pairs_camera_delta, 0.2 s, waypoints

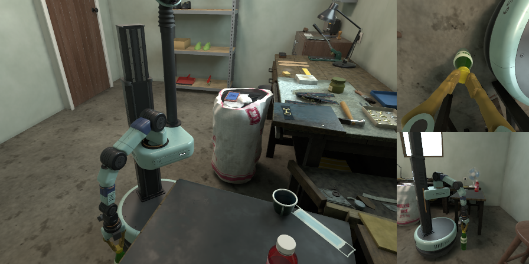R -346 486 1036, 0 87 49, 79 -29 53, 13. Camera 1167, 0 -87 -49

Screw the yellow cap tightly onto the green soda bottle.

position x=+0 y=+2 z=+1 rotation rx=+0.0 ry=+0.4 rz=+0.2 grip=-1
